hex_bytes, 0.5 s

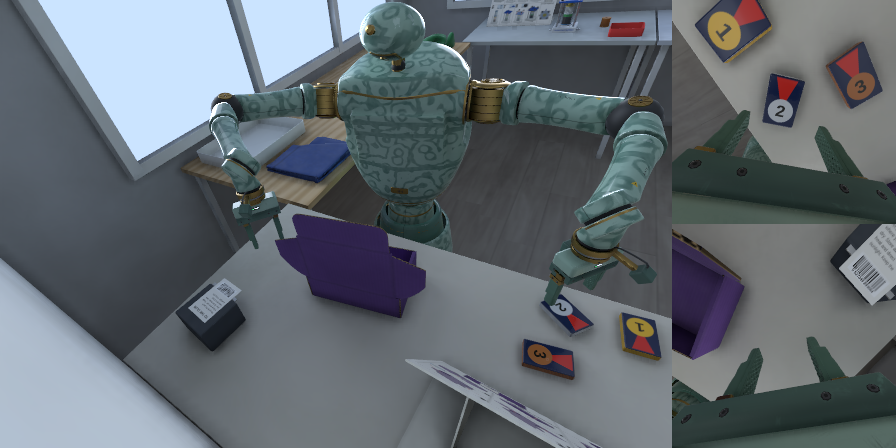R -277 597 660, 7 98 -20, -95 0 -30, 60. L 398 643 444, -1 100 0, -95 0 -31, 88. Base. Camera 1508, -10 65 75, 99 15 0

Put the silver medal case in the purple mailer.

8008008008008008007518737CEA4B800800800448800800800
